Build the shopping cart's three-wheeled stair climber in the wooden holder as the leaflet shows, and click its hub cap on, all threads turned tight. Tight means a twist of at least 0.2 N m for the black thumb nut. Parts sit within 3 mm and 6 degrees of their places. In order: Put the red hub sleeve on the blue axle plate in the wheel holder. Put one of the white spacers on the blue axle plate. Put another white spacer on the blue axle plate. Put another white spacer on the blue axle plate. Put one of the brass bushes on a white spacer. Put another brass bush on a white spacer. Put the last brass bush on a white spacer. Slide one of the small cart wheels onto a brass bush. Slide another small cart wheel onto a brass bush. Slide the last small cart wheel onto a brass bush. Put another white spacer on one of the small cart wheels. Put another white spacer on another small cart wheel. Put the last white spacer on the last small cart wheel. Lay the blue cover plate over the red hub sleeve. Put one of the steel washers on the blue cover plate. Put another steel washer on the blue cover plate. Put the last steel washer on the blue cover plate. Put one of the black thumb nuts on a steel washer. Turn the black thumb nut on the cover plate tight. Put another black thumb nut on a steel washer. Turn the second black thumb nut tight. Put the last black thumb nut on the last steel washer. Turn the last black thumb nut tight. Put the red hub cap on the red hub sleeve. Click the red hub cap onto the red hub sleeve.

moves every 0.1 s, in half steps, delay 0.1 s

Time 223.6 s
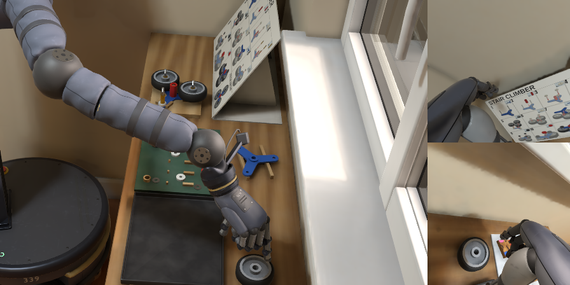C539 R535740467500600500580500440061t515495624i515599626m506543575r490540567l478539560e441673507 L527659662500600500403500477096t515512623i521394624m504394625r487393622l472396602e464666698

R500536500e500536500 L500536500e500536500
R498534500e502538498 L500536500e502536500
R498528500e498538498 L500528500e502532500
R500518500e498528498 L500518500e500520498
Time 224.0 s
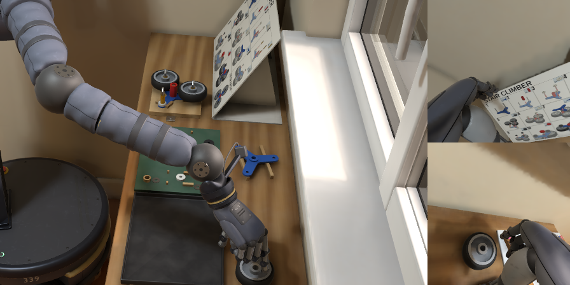C539 R535748467500600500580500440061t515495624i515599626m506543575r490540567l478539560e441681507 L527667662500600500403500477096t515512623i521394624m504394625r487393622l472396602e464675698

hold
hold
hold
hold
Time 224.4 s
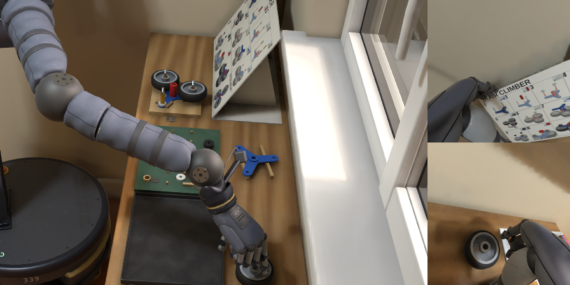C539 R535751467500600500580500440061t515495624i515599626m506543575r490540567l478539560e440685506 L527669662500600500403500477096t515512623i521394624m504394625r487393622l472396602e464677698

hold
R520504501
R537508503
R537524505500498502500
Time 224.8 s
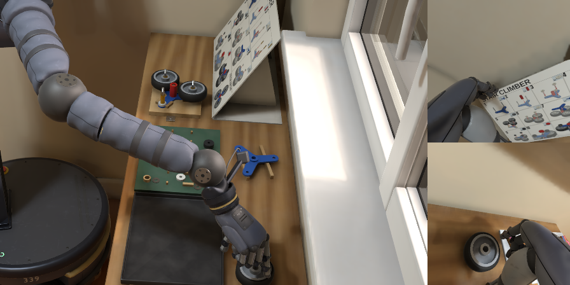C539 R537751467500600500580500440061t515495624i515599626m506543575r490540567l478539560e442686507 L527669662500600500403500477096t515512623i521394624m504394625r487393622l472396602e464677698

R525536503
R512538502500500500500
R502530500
R498516498
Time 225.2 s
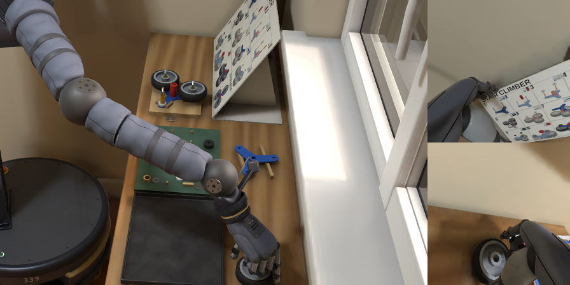C539 R542758468499600500581501441061t515495624i515599626m506543575r490540567l478539560e450692513 L528669662500600500403500477096t515512623i521394624m504394625r487393622l472396602e464677698

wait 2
R500500502
Rt500504500i500499500
Rt500505500i500498500
Ri500498500
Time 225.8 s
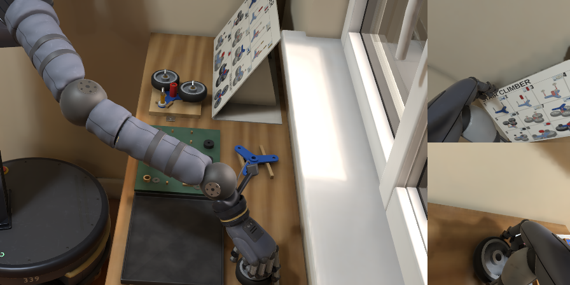C539 R542759468500600500581500441059t515497625i515598626m506543575r490540567l478539560e451693513 L527669662500600500403500477096t515512623i521394624m504394625r487393622l472396602e464677698

Rt500504500i500497500
Rt500505500i500497500
Ri500497500
Rt500501500i500497499
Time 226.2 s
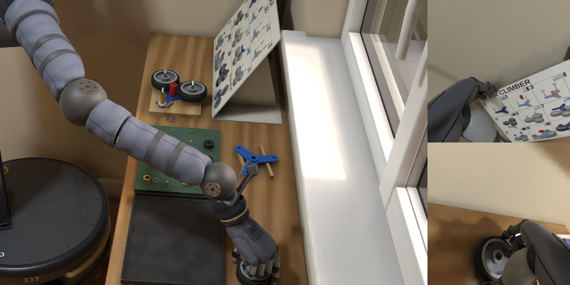C539 R542759468500600500581500441052t515502624i515595626m506543575r490540567l478539560e451693513 L527669662500600500403500477096t515512623i521394624m504394625r487393622l472396602e464677698

Rt500507501i500494501m500500499r500500499
Rt501516500i501486501m500500497r500500497l501501498
Rt501524499i501479501
R500498500t501522499m500500497r500500497l501501497
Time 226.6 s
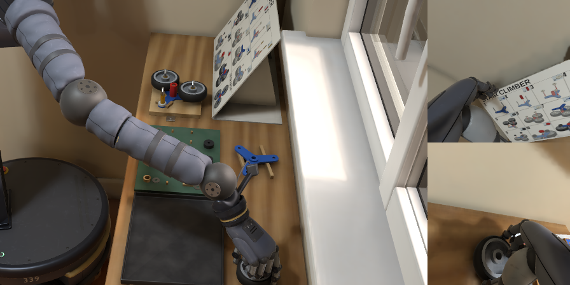C539 R542759468500600500581500441049t515504625i515593626m506543573r490540565l479539558e451693513 L527669662500600500403500477096t515512623i521394624m504394625r487393622l472396602e464677698

R500486500t501522498i501477500m500500497r500500497
R499470504500498500500m500500497r500500497l500500498
R492458517500490500500m500500497r500500497l500500498
R487454534500480500500
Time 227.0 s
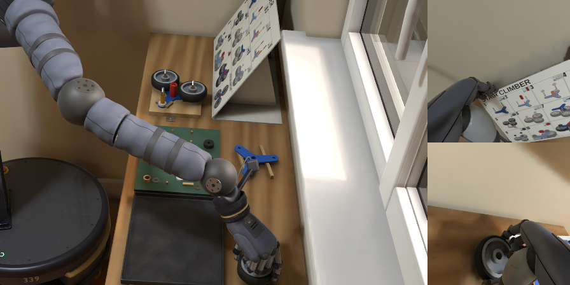C539 R542756468500600500581501442048t515505624i515593626m506544569r490540561l479540556e450691512 L528669662500600500403500477096t515512623i521394624m504394625r487393622l472396602e464677698

R479466551500472500500t501522499m500500497r500500497l500501498
R474484562500466500500
R473492566502462500500m500500497r500501497l500501498
R473494568502462500500
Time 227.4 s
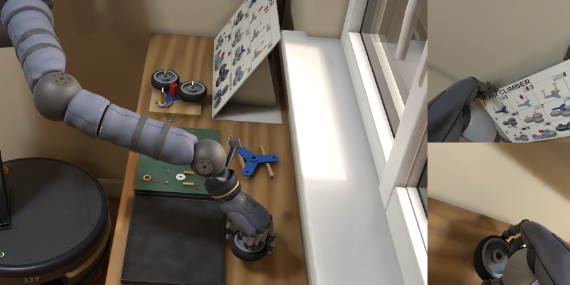C539 R537750480500600500592500461048t515505624i515593626m506544566r490540558l478541553e440685506 L527669662500600500403500477096t515512623i521394624m504394625r487393622l472396602e464677698

R473492568502462500500
R473492568500462500500m500501498r499501499l500501499
R473492566500462500500
R473494566502462500500
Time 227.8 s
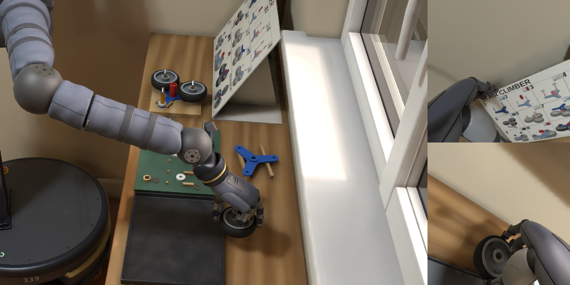C539 R532748494500600499599500488049t515504624i515593626m506544563r490541557l478542552e432679503 L527669662500600500403500477096t515512623i521394624m504394625r487393622l472396602e464677698

R475492566502462500500m500501500r500502499l500500499
R475492566500462502500
R475492566500462502500
R473492566502462500500
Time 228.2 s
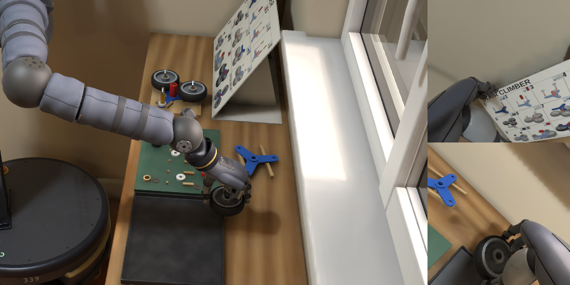C539 R526747508500600499599500516049t515504624i515593626m506545563r490543556l478542551e428674502 L527669662500600500403500477096t515512623i521394624m504394625r487393622l472396602e464677698

R473492566502462500500
R473492566500462500500
R475492568500462500500
R475492566502462500500e498504498
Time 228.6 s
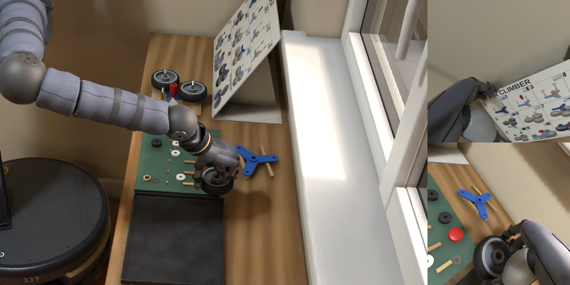C539 R520746522500600499590500543049t515504624i515593626m506545563r490543556l478542551e425672501 L527669662500600500403500477096t515512623i521394624m504394625r487393622l472396602e464677698

R475492566502462502500e498510498
R475492566500462502500
R473492568500462500500
R473492568500462500500
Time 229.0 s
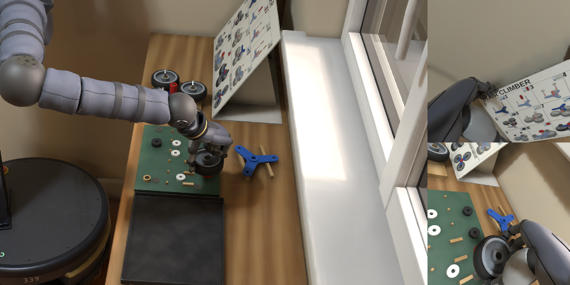C539 R515744537500600500574501567049t515504624i515593626m506545563r490543556l478542551e425673501 L527669662500600500403500477096t515512623i521394624m504394625r487393622l472396602e464677698

R473492566500464500500
R475492566502464500500
R475492566502462502500
R475492566500462502500
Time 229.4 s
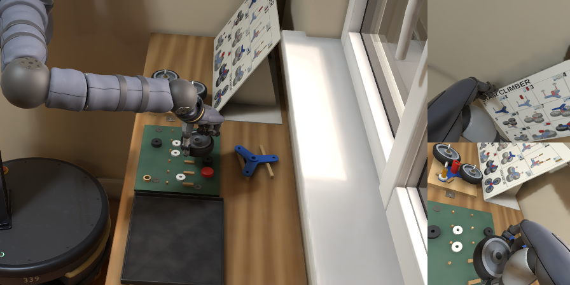C539 R509742551500600500553500585049t515504624i515593626m506545563r490543556l478542551e427675502 L527669662500600500403500477096t515512623i521394624m504394625r487393622l472396602e464677698

R475492568500462500500
R473492566500462500500
R473492566500462500500
R473492566500462500500
